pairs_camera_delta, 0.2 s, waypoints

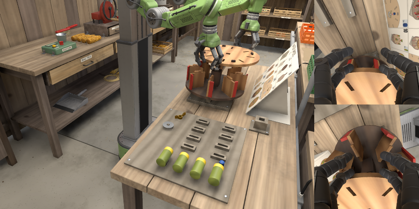R 235 -190 1087, 9 80 59, -70 -38 61, 50, tips 18 -33 146, 18 33 147, -18 33 147, -18 -33 147. L 480 -311 1291, -10 89 44, 70 37 -61, 50, tips 18 33 147, 18 -33 147, -18 -33 146, -18 33 147. Base. Camera 1414, 1 -86 -52

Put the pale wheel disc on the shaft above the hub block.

R: position x=-30 y=+13 z=-22 rotation rx=+0.4 ry=+0.3 rz=-0.1 grip=+1 thumb thumb_x=+0 thumb_y=+1 thumb_z=+0 index index_x=+0 index_y=+0 index_z=+0 middle middle_x=+0 middle_y=+0 middle_z=-1 ring ring_x=+0 ring_y=+0 ring_z=+0 | L: position x=-35 y=+15 z=-26 rotation rx=-0.3 ry=+0.1 rz=+0.6 grip=+1 thumb thumb_x=+0 thumb_y=+0 thumb_z=+0 middle middle_x=+0 middle_y=+0 middle_z=+0 ring ring_x=+0 ring_y=+0 ring_z=+0 | base forward=+0 left=+0 turn_left=+0.0
